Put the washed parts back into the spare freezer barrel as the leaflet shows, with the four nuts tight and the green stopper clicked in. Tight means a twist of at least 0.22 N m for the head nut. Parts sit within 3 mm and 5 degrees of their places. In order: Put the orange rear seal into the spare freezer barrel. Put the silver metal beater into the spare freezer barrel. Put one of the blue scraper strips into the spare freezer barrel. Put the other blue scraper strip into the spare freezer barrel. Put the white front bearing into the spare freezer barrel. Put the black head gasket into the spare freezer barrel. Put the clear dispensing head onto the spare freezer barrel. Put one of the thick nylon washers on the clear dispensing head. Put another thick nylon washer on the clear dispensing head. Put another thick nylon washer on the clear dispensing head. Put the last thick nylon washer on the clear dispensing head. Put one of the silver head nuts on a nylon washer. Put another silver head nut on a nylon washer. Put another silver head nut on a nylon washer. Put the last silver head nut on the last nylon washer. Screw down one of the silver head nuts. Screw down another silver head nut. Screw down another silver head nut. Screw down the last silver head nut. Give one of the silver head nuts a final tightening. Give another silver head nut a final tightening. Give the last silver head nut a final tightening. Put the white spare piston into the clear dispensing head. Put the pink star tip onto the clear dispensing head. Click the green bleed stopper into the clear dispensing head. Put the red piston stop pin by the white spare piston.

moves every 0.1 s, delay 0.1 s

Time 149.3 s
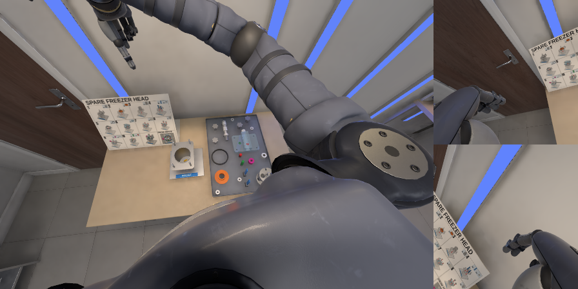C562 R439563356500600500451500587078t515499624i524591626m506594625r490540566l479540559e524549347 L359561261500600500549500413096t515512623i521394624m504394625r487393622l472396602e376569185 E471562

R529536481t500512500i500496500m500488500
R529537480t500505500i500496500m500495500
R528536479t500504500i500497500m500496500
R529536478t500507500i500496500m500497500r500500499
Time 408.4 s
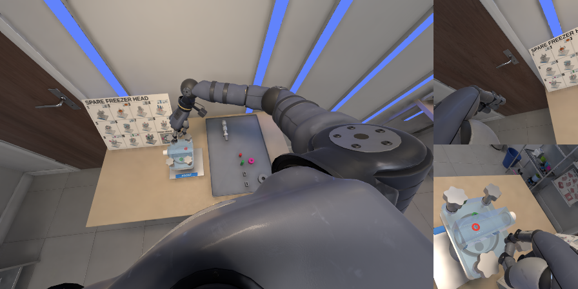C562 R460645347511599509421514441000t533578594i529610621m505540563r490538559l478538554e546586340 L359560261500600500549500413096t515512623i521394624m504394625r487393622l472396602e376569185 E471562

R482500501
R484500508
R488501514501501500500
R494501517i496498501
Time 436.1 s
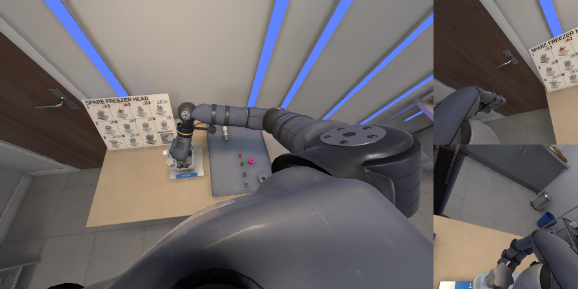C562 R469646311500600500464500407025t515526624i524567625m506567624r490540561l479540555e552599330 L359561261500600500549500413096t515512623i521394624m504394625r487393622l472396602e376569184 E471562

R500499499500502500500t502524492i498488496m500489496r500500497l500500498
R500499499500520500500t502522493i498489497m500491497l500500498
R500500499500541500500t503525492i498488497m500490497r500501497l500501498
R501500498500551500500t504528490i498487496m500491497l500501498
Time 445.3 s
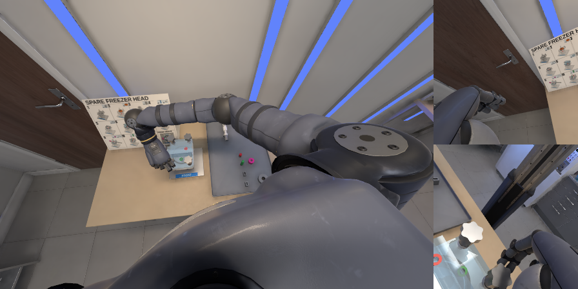C562 R449645308500600500552500415026t515526624i523568625m506567625r490540565l479539558e509584329 L359560261500600500549500413096t515512623i521394624m504394625r487393622l472396602e376569185 E471562

Rt502519495i499489497m500491497r500500497
Rr500500497l501501498
Rl501501498
Rr500500497l500501498
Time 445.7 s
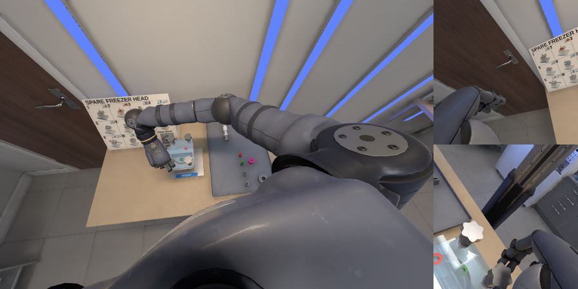C562 R449645308500600500552500415025t515526624i524567625m507566625r490540561l479540555e509584329 L359560261500600500549500413096t515512623i521394624m504394625r487393622l472396602e376569185 E471562

R501500500500504500500
R501500500500522500500r500501497l500500498
R501500500500542500500
R502500500500551500500t503520494i498489497r500501497l500501498
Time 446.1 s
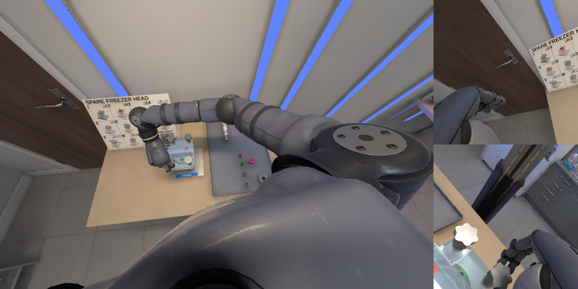C562 R449645308500600501513501401022t512527624i524566625m506563624r490541558l479540553e517587331 L359561261500600500549500413096t515512623i521394624m504394625r487393622l472396602e377569185 E471562

R502499500500550501500t506523493i498488497m499494498e547513509
R502499499499531501500t508526491i498487496m499493497r500501498
R501499499499511501500t510527491i498487496m499492497l500501499
Rr500502499
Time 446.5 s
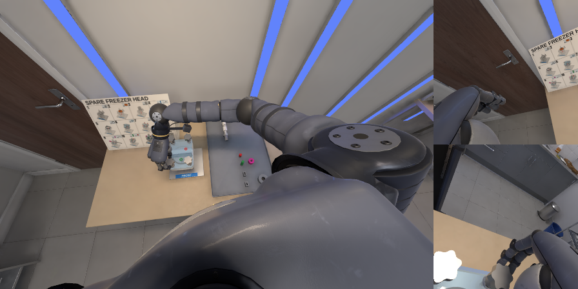C562 R448645308499600500476500403021t510528623i524566625m506564624r490541556l478541552e529591333 L359560261500600500549500413096t515512623i521394624m504394625r487393622l472396602e376569184 E471562

Rt511526491i497486496
R502499498500504500500
R502500498500522500500
R502500498500541500500
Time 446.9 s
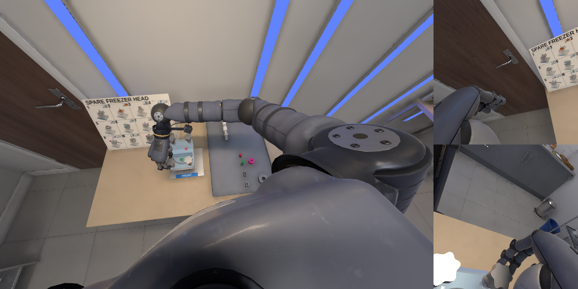C562 R449645309500600501455500411021t512528624i524566625m505562624r490543556l478542551e533592334 L359561261500600500549500413096t515512623i521394624m504394625r487393622l472396602e377569184 E471562

R502500497500549500500
R502499497500548500500t511527490i497485495
R501499497499531501500
R500499497499512501500
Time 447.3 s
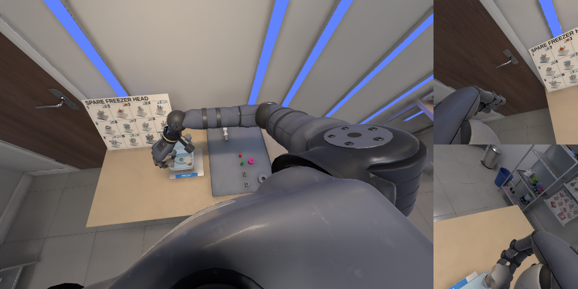C562 R449645309500600500416500446021t509528623i524566625m505563624r490543556l478542551e546596332 L359561261500600500549500413096t515512623i521394624m504394625r487393622l472396602e376569184 E471562

Rt515527490
hold
R500499496500502500500t517527490
R500499497501515500500
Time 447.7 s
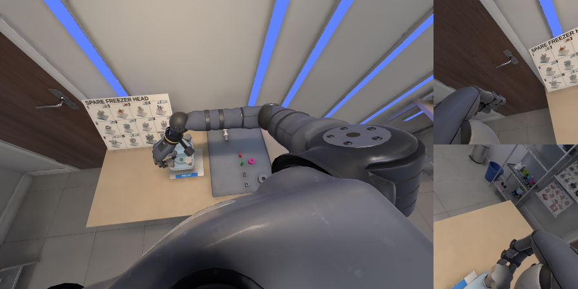C562 R449645309500600500414500449021t509528623i524566625m505563624r490543556l478542551e547597332 L359561261500600500549500413096t515512623i521394624m504394625r487393622l472396602e376569184 E471562

R500499497500530500500
R500499496500537500500
R500499496500536500500t518527490i497485495m500493498
R499499496500524501500
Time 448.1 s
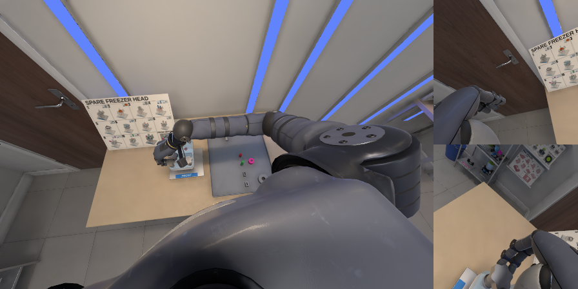C562 R449645309500600500400500498020t508529623i524566625m505563624r490543556l478542551e551603325 L359561261500600500549500413096t515512623i521394624m504394625r487393622l472396602e376569184 E471562

R499499496500510501500t520527490i497484495
R499499496500503500500
hold
R499499496500503500500
R499499496500511500500
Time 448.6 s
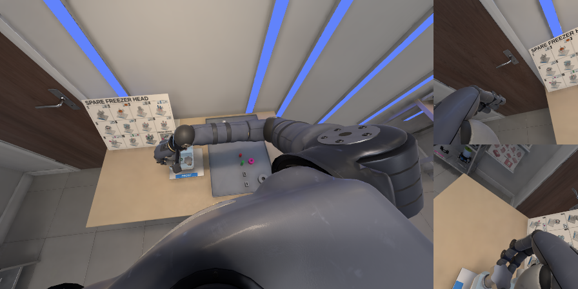C562 R449645309500600500400500503020t508529623i524566625m505563624r490543556l478542551e551605324 L359561261500600500549500413096t515512623i521394624m504394625r487393622l472396602e376569184 E471562

R499499496500520500500
R499499496500516500500
R499499496500507500500t521527489i496483494
R499499496500503500500
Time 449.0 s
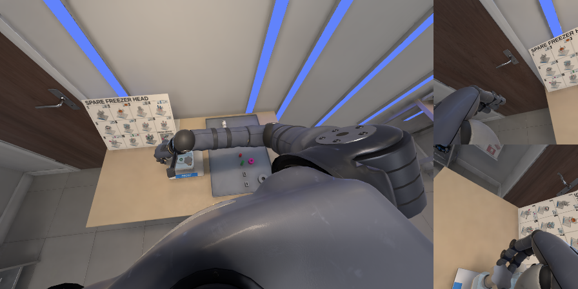C562 R449646309500600500402500520020t507529623i525566625m505563624r490543556l478542551e551609320 L359561261500600500549500413096t515512623i521394624m504394625r487393622l472396602e376569184 E471562

hold
R500500499500500500500
hold
hold
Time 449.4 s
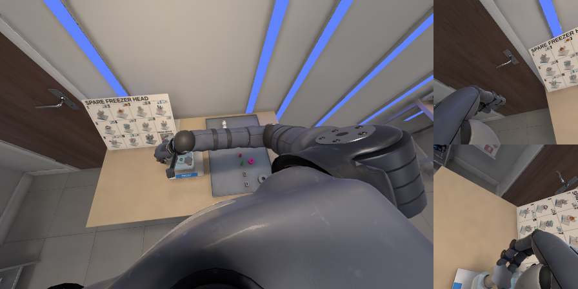C562 R449646309500600500402500520020t507529623i524566625m505563624r490543556l478542551e551608320 L359561261500600500549500413096t515512623i521394624m504394625r487393622l472396602e376569184 E471562

hold
R500500500500500500500
hold
hold
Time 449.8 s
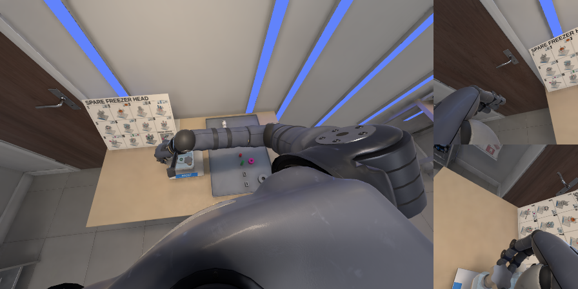C562 R449646309500600500402499518020t508529623i524566625m505563624r490543556l478542551e551608321 L359561261500600500549500413096t515512623i521394624m504394625r487393622l472396602e376569185 E471562

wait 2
Rt511514497i498491498m500497499
Rt500501500i500499500m500499500
Rt500498500i500502500m500502500
Rt501497500i500503500m500503500
